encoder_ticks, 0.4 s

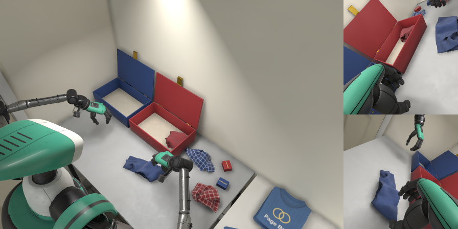R joints 56 54 -53 105 102 -64 -50, 463 -108 103, 1 17 -98, 8 98 17, 56, tips 15 11 124, 21 82 125, 4 82 125, -12 82 121, -28 85 110. L joints 118 92 -115 120 92 -48 -11, 450 314 135, 1 1 -100, -81 59 0, 36, tips 15 -21 124, 21 -72 125, 4 -72 125, -12 -72 121, -27 -75 109. Torso joints 228. Base. Camera 0 -621 1205, 50 47 -73, 67 -74 -1
2690,2661,1442,3238,3213,1324,1478,56,15,11,124,21,82,125,4,82,125,-12,82,121,-28,85,110,3388,3097,735,3411,3100,1498,1923,36,15,-21,124,21,-72,125,4,-72,125,-12,-72,121,-27,-75,109,228,0,0,2048

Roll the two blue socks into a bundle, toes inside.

2674,2662,1441,3244,3209,1348,1477,56,15,11,124,21,83,125,4,82,125,-12,83,121,-28,85,110,3388,3096,735,3411,3100,1498,1923,36,15,-21,125,21,-73,125,4,-72,126,-12,-72,121,-27,-75,109,228,0,0,2048
